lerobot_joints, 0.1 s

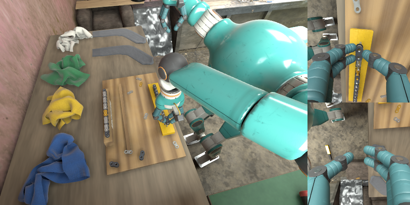R joints 154 94 -65 130 141 -110 91, 289 -232 229, 0 0 -100, 99 -17 0, 18, tips 0 -18 145, 12 17 146, -12 17 147. L joints 151 60 -100 114 -63 77 70, 440 77 68, -2 0 -100, 99 -13 -2, 9, tips 0 14 145, 12 -12 146, -12 -12 146. Torso joints 293. Base. Camera 601 334 550, -23 -57 -79, -93 38 1
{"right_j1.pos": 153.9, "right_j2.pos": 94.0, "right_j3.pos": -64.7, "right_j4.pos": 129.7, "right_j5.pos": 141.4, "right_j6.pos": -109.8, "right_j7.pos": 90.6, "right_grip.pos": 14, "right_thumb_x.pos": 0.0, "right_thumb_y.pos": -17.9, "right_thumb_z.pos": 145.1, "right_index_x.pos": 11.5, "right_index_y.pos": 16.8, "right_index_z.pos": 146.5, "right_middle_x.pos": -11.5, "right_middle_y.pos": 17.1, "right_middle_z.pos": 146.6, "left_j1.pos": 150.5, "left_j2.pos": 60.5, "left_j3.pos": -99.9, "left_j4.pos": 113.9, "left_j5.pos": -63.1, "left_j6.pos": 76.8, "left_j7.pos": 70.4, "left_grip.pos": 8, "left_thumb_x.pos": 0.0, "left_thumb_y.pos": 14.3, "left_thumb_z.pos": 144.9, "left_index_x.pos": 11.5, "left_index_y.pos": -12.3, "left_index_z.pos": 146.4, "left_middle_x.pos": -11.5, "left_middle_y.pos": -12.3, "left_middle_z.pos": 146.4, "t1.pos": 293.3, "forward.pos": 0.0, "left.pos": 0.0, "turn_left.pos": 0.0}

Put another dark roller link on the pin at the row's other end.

{"right_j1.pos": 153.9, "right_j2.pos": 94.0, "right_j3.pos": -64.7, "right_j4.pos": 129.6, "right_j5.pos": 141.4, "right_j6.pos": -109.8, "right_j7.pos": 90.6, "right_grip.pos": 14, "right_thumb_x.pos": 0.0, "right_thumb_y.pos": -18.4, "right_thumb_z.pos": 145.1, "right_index_x.pos": 11.5, "right_index_y.pos": 16.9, "right_index_z.pos": 146.4, "right_middle_x.pos": -11.5, "right_middle_y.pos": 17.2, "right_middle_z.pos": 146.6, "left_j1.pos": 150.2, "left_j2.pos": 60.5, "left_j3.pos": -100.0, "left_j4.pos": 113.8, "left_j5.pos": -63.3, "left_j6.pos": 76.6, "left_j7.pos": 70.2, "left_grip.pos": 0, "left_thumb_x.pos": 0.0, "left_thumb_y.pos": 7.2, "left_thumb_z.pos": 141.9, "left_index_x.pos": 11.5, "left_index_y.pos": -6.7, "left_index_z.pos": 144.3, "left_middle_x.pos": -11.5, "left_middle_y.pos": -6.7, "left_middle_z.pos": 144.3, "t1.pos": 293.4, "forward.pos": 0.0, "left.pos": 0.0, "turn_left.pos": 0.0}
